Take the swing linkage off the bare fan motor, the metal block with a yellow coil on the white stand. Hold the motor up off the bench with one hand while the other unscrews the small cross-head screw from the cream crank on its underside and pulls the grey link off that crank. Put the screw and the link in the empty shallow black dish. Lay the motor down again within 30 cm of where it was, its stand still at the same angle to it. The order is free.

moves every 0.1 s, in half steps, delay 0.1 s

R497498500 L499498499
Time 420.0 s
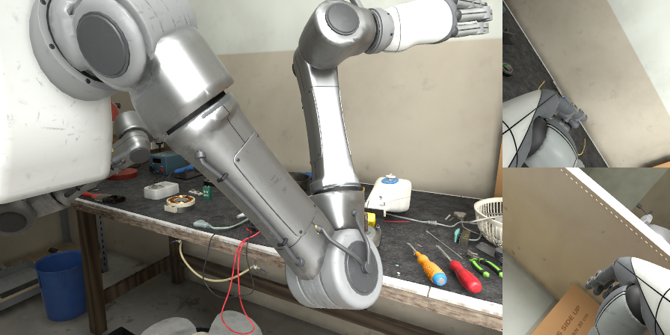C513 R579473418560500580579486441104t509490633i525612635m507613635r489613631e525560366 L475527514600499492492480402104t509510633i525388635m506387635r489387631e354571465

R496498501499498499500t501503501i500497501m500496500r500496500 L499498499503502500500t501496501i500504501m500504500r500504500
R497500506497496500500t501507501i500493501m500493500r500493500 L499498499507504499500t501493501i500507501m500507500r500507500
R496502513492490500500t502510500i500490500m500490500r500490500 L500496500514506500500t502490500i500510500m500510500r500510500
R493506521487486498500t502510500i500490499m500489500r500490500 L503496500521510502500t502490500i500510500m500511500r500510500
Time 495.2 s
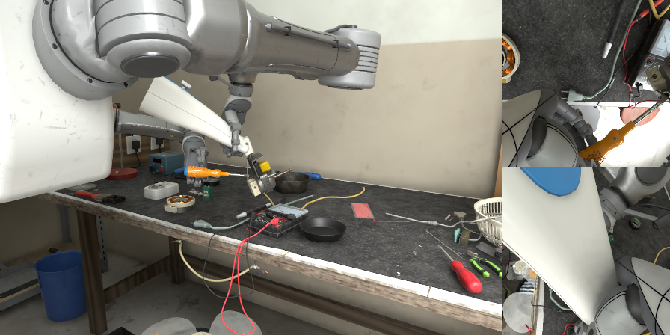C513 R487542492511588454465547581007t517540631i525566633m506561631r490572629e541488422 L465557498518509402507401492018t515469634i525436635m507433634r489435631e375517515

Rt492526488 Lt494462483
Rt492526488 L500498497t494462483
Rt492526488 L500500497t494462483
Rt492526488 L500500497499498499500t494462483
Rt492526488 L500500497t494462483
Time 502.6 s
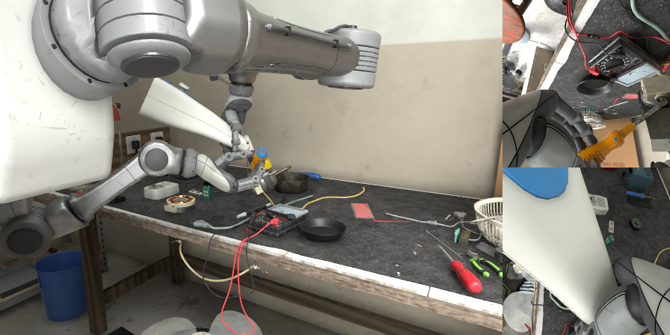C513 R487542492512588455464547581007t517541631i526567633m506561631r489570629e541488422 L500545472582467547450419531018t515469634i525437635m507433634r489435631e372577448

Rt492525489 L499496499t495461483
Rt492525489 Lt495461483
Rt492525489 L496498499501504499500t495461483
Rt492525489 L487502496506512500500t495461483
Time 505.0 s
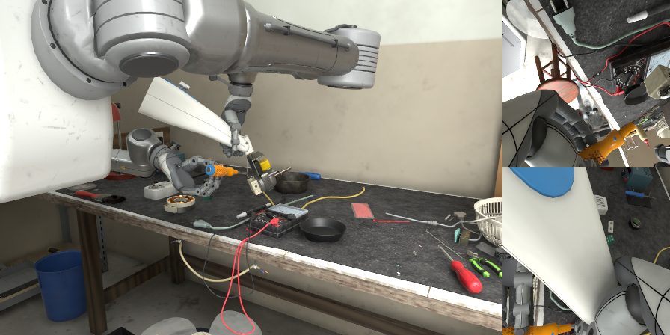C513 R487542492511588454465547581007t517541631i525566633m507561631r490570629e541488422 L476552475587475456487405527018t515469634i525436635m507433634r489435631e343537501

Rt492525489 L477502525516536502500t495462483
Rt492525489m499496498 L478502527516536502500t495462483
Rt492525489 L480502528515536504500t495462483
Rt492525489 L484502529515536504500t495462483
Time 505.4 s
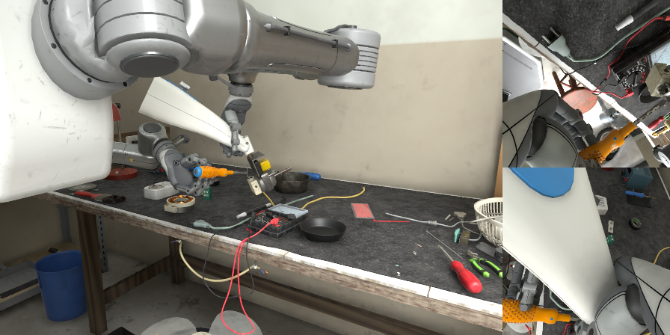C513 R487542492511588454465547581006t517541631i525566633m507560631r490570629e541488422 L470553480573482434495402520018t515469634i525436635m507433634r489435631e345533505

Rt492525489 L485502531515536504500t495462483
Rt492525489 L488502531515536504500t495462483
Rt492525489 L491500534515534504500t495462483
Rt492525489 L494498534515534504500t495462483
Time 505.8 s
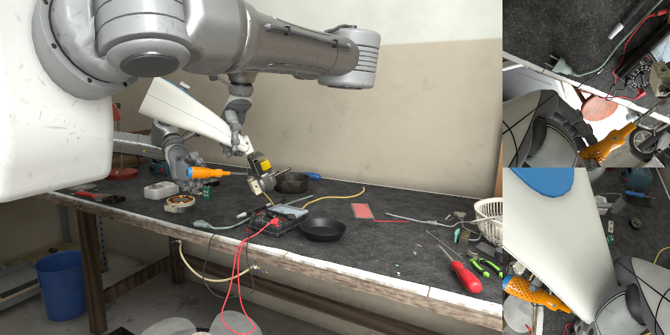C513 R487542492511588454465547581006t517541631i525566633m506560631r490570629e541488422 L467555486554491416501401511018t515469634i525436635m507433634r489435631e353527510

Rt492525489 L495498532515536504500t495462483
Rt492525489 L498498533517536503500t495462483
Rt492525489 L500498534517536503500t495462483
Rt492525489 L501496527513528504500t495462483
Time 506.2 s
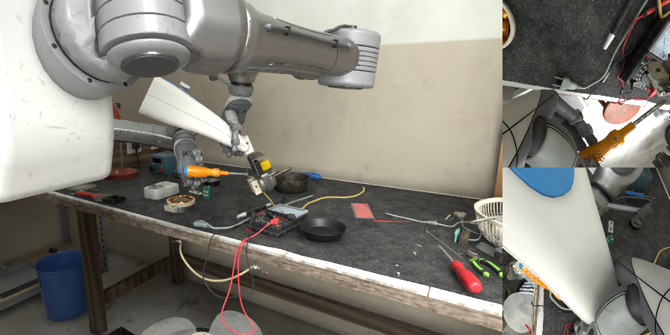C513 R487542492511588454465547581006t517541631i525566633m506560631r490570629e541488422 L465555494531502405505400500018t515469634i525436635m507433634r489435631e365521514

Rt492525489 L500496511508516503500t495462483
Rt492525489 L500498500504504501500t495462483
Rt492525489 L499498496t495462483
Rt492525489 Lt495462483
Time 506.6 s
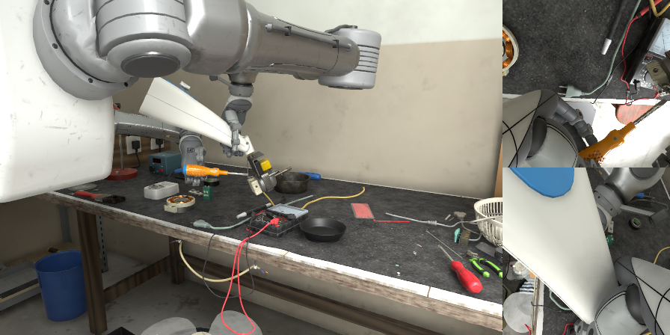C513 R487542492511588454465547581006t517541631i525566633m506560631r490570629e541488422 L464555496522506403506400495018t515469634i525436635m507433634r489435631e372517516

Rt492525489 L501498496500498500500t495462483
Rt492525489 L503502494500492497500t495462483
Rt492525489 L503504492499488496500t495462483
Rt492525489 L502506490499488496500t495462483
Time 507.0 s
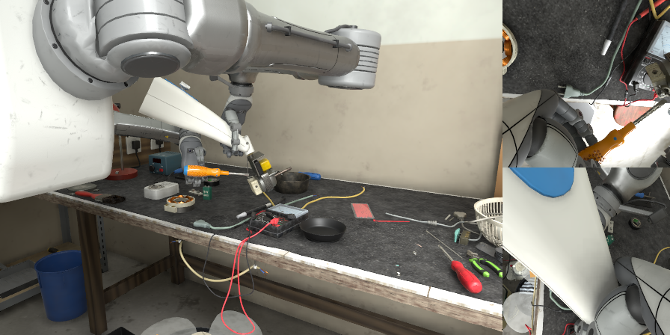C513 R487542492511588454465547581006t517541631i525566633m506560631r490570629e541488422 L465556496525506403505400495018t515469634i525436635m507433634r489435631e371517515

Rt492525489 L500502489499490499500t495462483
Rt492525489 L500502492t495462483
Rt492525489 L501502496t495462483i497516493
Rt492525489 L501500499t495462483
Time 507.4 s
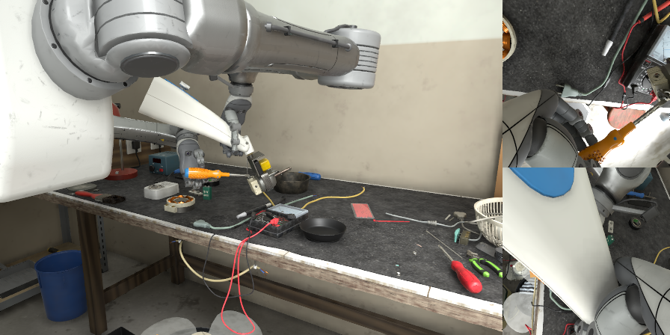C513 R487542492511588454465547581006t517541631i525566633m506560631r490570629e541488422 L466557495531505405505400496018t515469634i525436635m507433634r489435631e368519515

Rt492525489 Lt495462483
Rt492525489 L500498500t495462483
Rt492525489 Lt495462483
Rt492525489 L500500497t495462483
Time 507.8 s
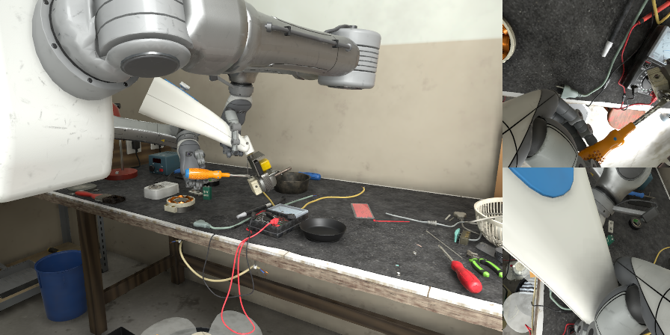C513 R487542492511588454465547581006t517541631i525566633m506560631r490570629e541488422 L466557495530505405504400496018t515469634i525436635m507433634r489435631e368520515

Rt492525489 Lt495462483
Rt492525489 L500500497t495462483
Rt492525489 L500500497t495462483
Rt492525489 Lt495462483
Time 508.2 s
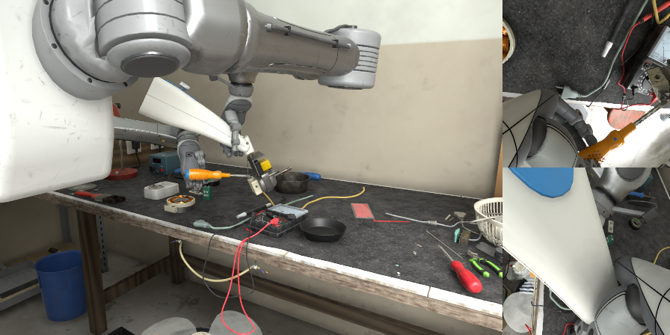C513 R487542492511588454465547581006t517541631i525566633m506560631r490570629e541488422 L466558495530505405504400496018t515469634i525436635m507433634r489435631e368520514

Rt492525489 Lt495462483
Rt492525489 Lt495462483
Rt492525489 Lt495462483
Rt492525489 L502498493499496499500t495462483
Rt492525489 L502498484496488499500t495462483
Rt492525489 L502500473490478498500t495462483
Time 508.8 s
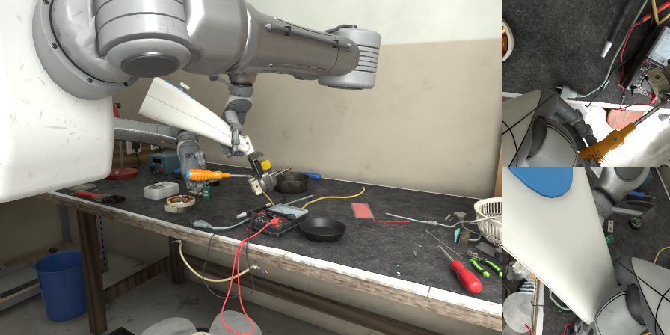C513 R487542492511588454465547581006t517541631i525566633m506560631r490570629e541488422 L466558495532504405503400497018t515469634i525436635m507433634r489435631e368520514

Rt492525489 L503500466487470498500t495462483
Rt492525489 L505498462486466497500t495462483i498515494
Rt492526489 L508498462485464496500t495461483
Rt492526489 L509498461485464496500t495461483r499504499
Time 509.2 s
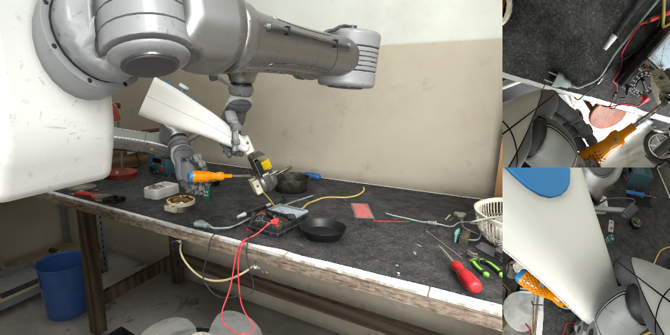C513 R487542492512588454465547581006t517541631i525566633m506560631r490570629e541488422 L468558490548497413502400505018t515469634i525437635m507433634r489435630e359526511

Rt492526489 L513496462485464496500t495461482
Rt492526489 L516494462483464497500t495461483
Rt492526488 L517494463482464496500t495461483
Rt492526488 L519494465483464494500t495461483e473528476
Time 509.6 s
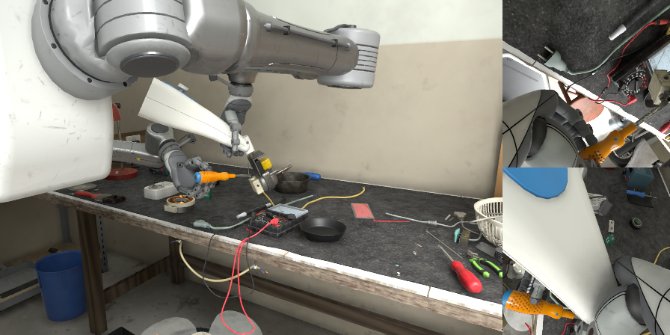C513 R487542492512588454465547581006t517541631i525566633m506560631r490570629e541488422 L471557483569487429496401515018t515469634i525437635m507433634r489435631e350533506

Rt492525489 L520492466485464496500t495461482e479526478
Rt492525489 L522490468485464496500t495461482e486524480
Rt492525489 L526490469485464496500t495461482
Rt492525489 L527490471485464496500t494461483
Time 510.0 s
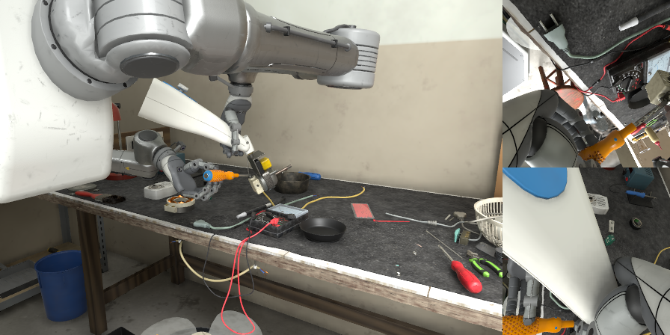C513 R487542492512588454465547581006t517541631i525566633m506560631r490569629e541488422 L477555477585476453487404524018t515469634i525437635m507433634r489435631e344538501

Rt492525489 L527488473485466496500t494461483
Rt491525489 L527488476485468496500t494461482
Rt491525489 L524488482486472497500t494461482
Rt491525489 L521490485489476497500t494461482
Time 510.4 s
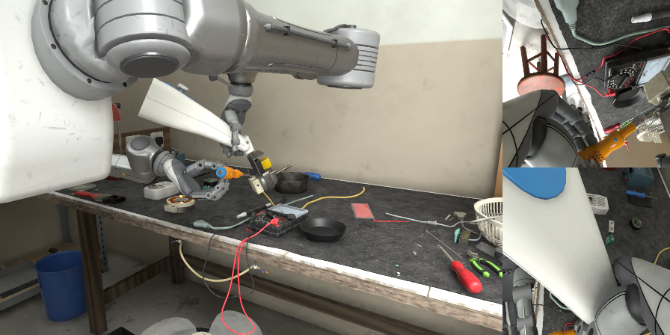C513 R487542492512588454465547581006t517541631i525566633m506560631r490569629e541488422 L483553473593470477477407530018t515469634i525437635m507433634r489435631e345539501

Rt491525489 L517488480490482496500t494461482e535466530
Rt491525489 L517488480490484496500t494461482e515544472
Rt491525489 L519488488490480498500t494461483e501600426
Rt492526489 L520490492489476500500t494461483e507614410
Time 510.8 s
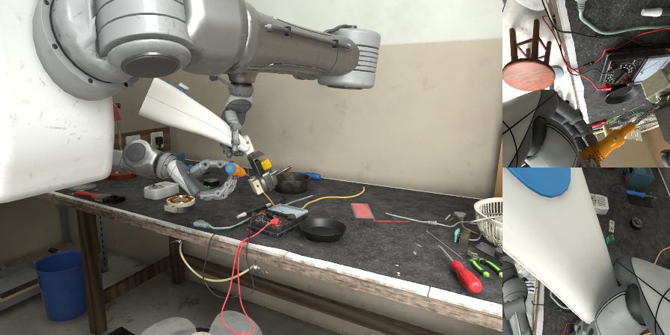C513 R487542492512588454465547581006t517541631i525566633m506560631r490569629e541488422 L487552471594466492471410533018t515469634i526436635m507433634r488435631e350536504

Rt491525489 L527486490487472498500t494461483r500505498e524608401
Rt491525489 L531486489486468497500t494461483e537614380
Rt491525489 L534484492485464496500t494461483e550608368
Rt491525489 L534484495485462496500t494461483m500513495e560594364
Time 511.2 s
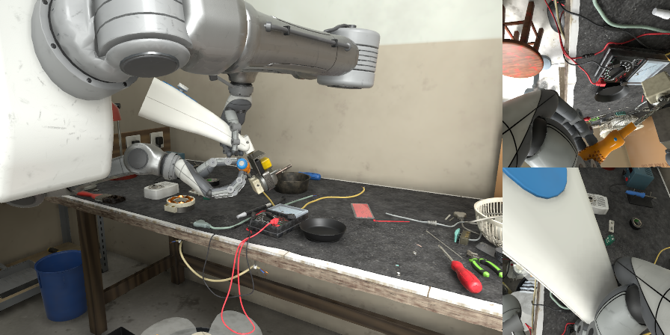C513 R487542492512588454465547581006t517541631i525566633m506560631r490569629e541488422 L491549471593465510464413533018t515469634i526437635m507433634r488435630e353559483

Rt491525489 L534484498485462496500t494461483r501504499e567574365
Rt491525489 L531484500485464496500t494461483
Rt491525489 L527484502485468496500t494461483r500504499
Rt491525489 L520488503489474497500t494461483
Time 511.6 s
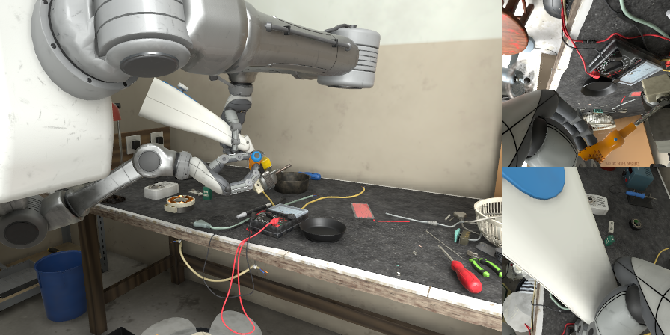C513 R487542492512588454464547581006t517541631i525566633m506560631r490569629e541488422 L499546472585465539452418531018t515469634i526436635m508433634r489435631e365575457

Rt491525489 L503496500497492500500t494461483
Rt491525489 L489502497504508501500t494461482
Rt491525489 L484504498504510501500t494461482
Rt491525489 Lt494461483
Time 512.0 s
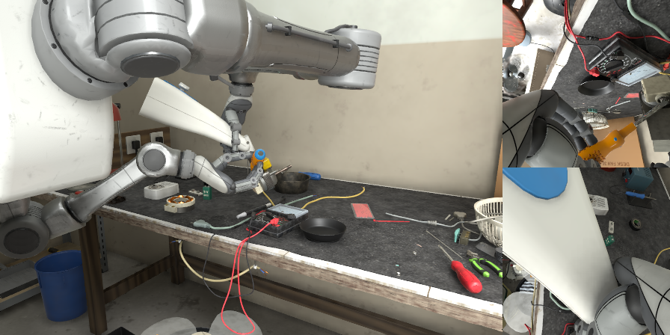C513 R487542492512588455464546581006t517541631i525566633m506560631r490569629e541488422 L499546472584466542451418531018t515469634i526436635m508433635r489435631e370577449

Rt491525489 L497498497501502499500t494462483
Rt491525489 Lt494462483
Rt491525489 Lt494462483r500505498
Rt491525489 L496498499t494462483
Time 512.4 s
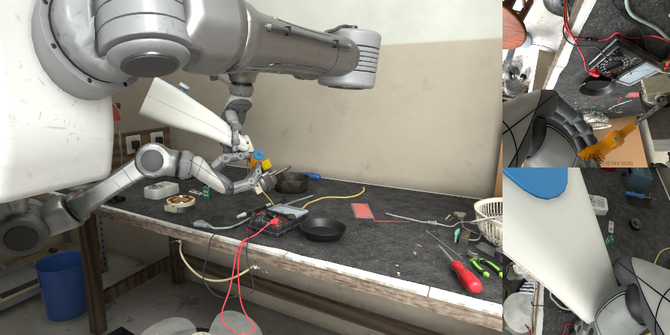C513 R487542492511588455465546581006t517542631i525566633m506560631r490569629e541488422 L499546472584465541451419531018t515469634i526436635m508433635r489435631e368577451

Rt491525489 L487500498504508501500t494462483
Rt491525489 L480500497507516502500t494462483
Rt491525489 L483496497t494462483r500504499
Rt491525489 L489492497503506500500t494462483i497516494
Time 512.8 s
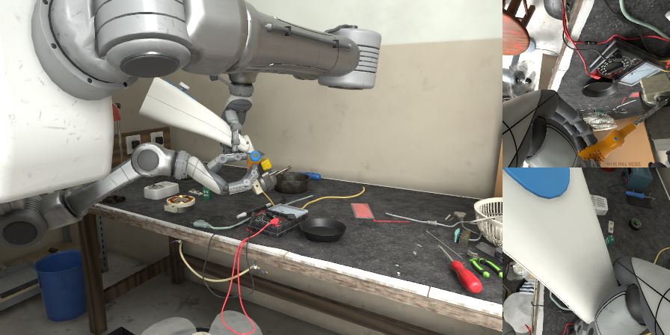C513 R487542492511588454465546581006t517541631i525566633m506560631r490569629e541488422 L497546472587465534454417532018t515469634i526436635m508433635r489435631e364575457

Rt491525489i499490498 L487492493504508501500t494462483
Rt491525489 L482494493507516502500t494462483r500506498
Rt491525488m500496499 L477498497508522503500t494462483m498514493
R497492500501502499500t491525488i499489497r500493498 L476500504508526506500t494462483
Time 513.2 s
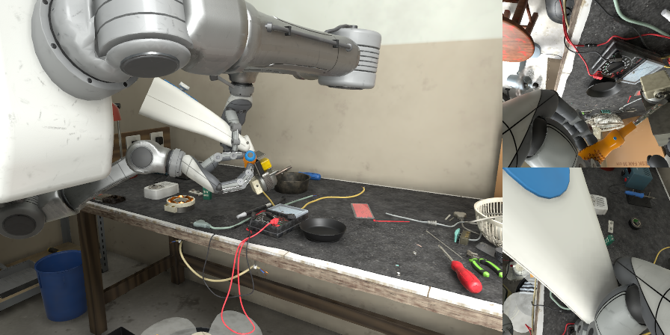C513 R487542492511588454465546581006t517541631i525567633m506560631r490569629e541488422 L494545470590465526457416533018t516468633i526436635m508432635r489434631e360572464

R499492501t491525489 L476502507508526506500t494462483e465428610
R500490500503502500500t491525489 L476504507508528506500t494462483i497517493e466416611
R500490500504502499500t491525488r499492498 L473506504511530506500t494462483
Rt491525488 L469506505513534504500t494462483
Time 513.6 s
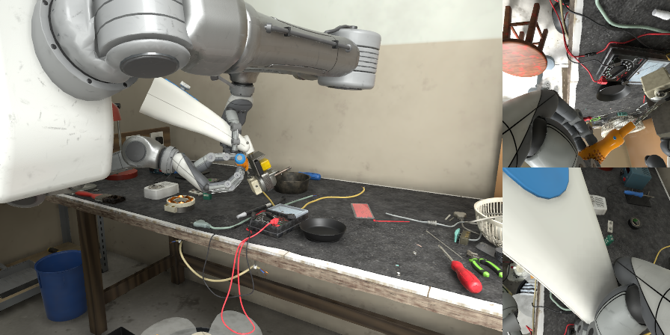C513 R487542492509588454466546582006t517541631i526566633m507561631r490569629e541488422 L489547471594468507468412535018t516468633i525436635m506433635r489435631e353559483

R499492499501502499500t491525489i498490498 L466508511514536503500t494462483
R500492500501504499500t491525489 L466510522515534504500t494462483
R500492500503504500500t491525488r500491497 L467510524517534503500t494462483
Rt491525489i499489497 L470508518516536502500t494462483
